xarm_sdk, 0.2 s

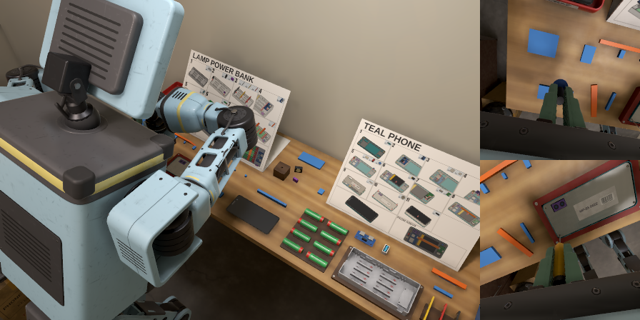R 362 118 96, -1 1 -100, -21 -98 0, 13. L 434 318 88, 0 0 -100, -1 -100 0, 10. Base. Camera -218 -632 1075, 54 40 -75, 59 -81 -1
right.set_servo_cartesian([362.2, 117.5, 95.5, -179.8, 0.6, -12.2])
right.set_gripper_position(102)
left.set_servo_cartesian([433.7, 317.8, 88.0, 180.0, 0.1, -0.4])
left.set_gripper_position(79)
base.move(0.0, 0.0, 0.0)

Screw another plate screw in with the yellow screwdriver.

right.set_servo_cartesian([361.3, 117.0, 96.2, -179.5, 0.1, 16.5])
right.set_gripper_position(0)
left.set_servo_cartesian([433.9, 317.8, 88.2, 180.0, 0.1, -0.4])
left.set_gripper_position(6)
base.move(0.1, 0.1, 0.0)
